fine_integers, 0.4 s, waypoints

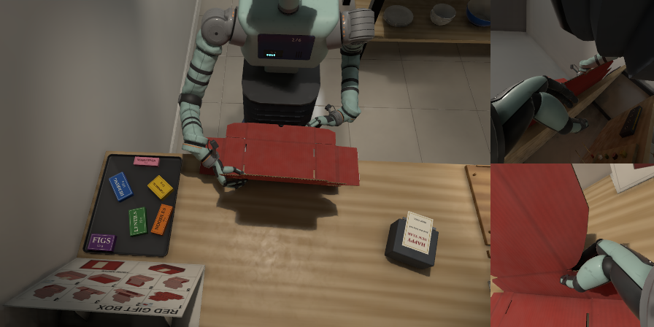R 536 -113 924, -8 95 -30, 92 -4 -38, 2, tips 13 30 104, 18 44 106, 3 46 106. L 268 116 805, 49 -70 -53, -30 44 -85, 30, tips 13 -18 105, 18 -60 105, 3 -61 105. Base. Camera 961 -50 1924, -43 -6 -90, -8 100 -3
53589,-11275,92353,-15767,-11325,-7288,234,1306,2980,10430,1816,4354,10587,282,4594,10634,26762,11604,80468,-7532,24027,-13316,3030,1301,-1782,10450,1804,-6045,10489,340,-6098,10506,0,0,0

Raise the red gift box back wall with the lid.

53987,-17451,94870,-15743,-11551,-6979,3754,1303,1069,10425,1806,6481,10552,272,6519,10541,26758,11603,80462,-7529,24024,-13319,2974,1246,-1776,10453,1805,-6028,10486,341,-6108,10502,-5,-10,-1
